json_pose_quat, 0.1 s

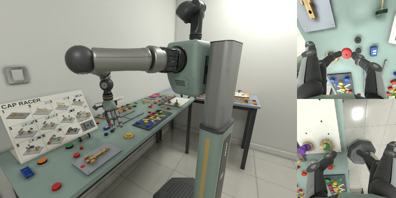R 348 -444 112, 1 0 -100, -98 -20 -1, 51, tips 0 -35 145, 23 100 131, 0 33 147, -23 102 129. L 369 379 98, -3 0 -100, 100 -3 -3, 22, tips 0 21 144, 23 -86 142, 0 -19 146, -23 -86 142. Base. Camera -343 751 460, 69 -67 -27, -70 -71 -1
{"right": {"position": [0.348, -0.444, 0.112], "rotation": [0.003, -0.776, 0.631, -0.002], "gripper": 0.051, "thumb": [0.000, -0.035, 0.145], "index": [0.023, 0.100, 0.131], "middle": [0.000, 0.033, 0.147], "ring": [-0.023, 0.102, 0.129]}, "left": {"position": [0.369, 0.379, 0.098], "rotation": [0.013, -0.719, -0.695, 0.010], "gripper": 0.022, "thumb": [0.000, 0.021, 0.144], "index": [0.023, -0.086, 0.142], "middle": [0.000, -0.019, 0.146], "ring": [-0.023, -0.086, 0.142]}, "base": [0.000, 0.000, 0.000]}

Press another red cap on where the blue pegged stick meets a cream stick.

{"right": {"index": [0.023, 0.103, 0.129], "middle": [0.000, 0.033, 0.146], "ring": [-0.023, 0.102, 0.130]}, "left": {"position": [0.375, 0.308, 0.099], "rotation": [0.012, -0.700, -0.714, 0.015], "gripper": 0.008, "thumb": [0.000, -0.011, 0.127], "index": [0.023, -0.089, 0.139], "middle": [0.000, 0.027, 0.115], "ring": [-0.023, -0.085, 0.143]}}
